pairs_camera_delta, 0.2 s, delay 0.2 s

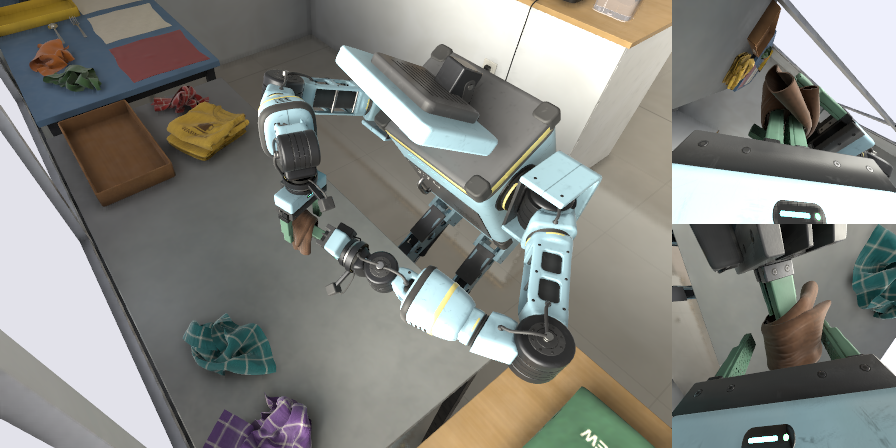R -72 -1 976, -1 65 76, -61 60 -52, 86. L -71 2 967, -79 -46 40, -28 -31 -91, 4. Base. Camera 954, 0 -65 -76

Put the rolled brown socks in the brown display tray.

R: position x=+0 y=+0 z=+0 grip=-6 | L: position x=+0 y=+0 z=+0 rotation rx=+0.0 ry=+0.0 rz=+0.0 grip=+1 | base forward=+0 left=+0 turn_left=+0.0
